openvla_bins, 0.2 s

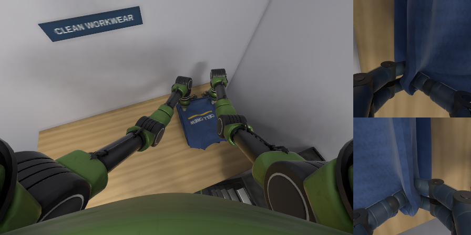R 229 -135 995, -9 15 98, -26 -96 12, 0, tips 0 -8 141, 12 8 144, -12 9 144. L 36 -86 969, -10 14 98, 26 96 -12, 0, tips 0 5 140, 12 -8 145, -12 -9 146. Base. Head 0 62. Camera 922, 0 -47 -89

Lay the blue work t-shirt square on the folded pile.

128 128 128 128 128 128 0 128 128 128 128 128 128 128 128 128 128 128 128 128 128 128 0 128 128 128 128 128 128 128 128 128 128 128 128 128 128
